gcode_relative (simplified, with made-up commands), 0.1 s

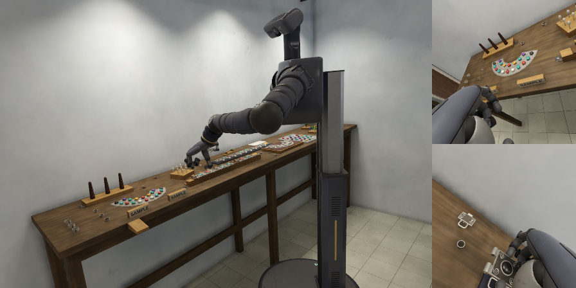R 509 -398 85, 0 0 -100, 77 -64 0, 23, tips 16 21 107, 17 73 108, 7 45 63, -10 41 57, -22 41 52. L 470 229 166, 0 0 -100, -98 20 0, 28, tips 16 -17 107, 17 -77 108, 6 -44 74, -10 -40 66, -21 -39 60. Base. Camera 228 1330 521, 14 -97 -22, -99 -13 -9

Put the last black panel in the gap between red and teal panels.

T1 G91 G1 X-19.4 Y14.0 Z0.1 A0.0 B0.0 C0.0 S7.9
T2 G91 G1 X0.0 Y0.0 Z0.0 A0.0 B0.0 C0.0 S28.2
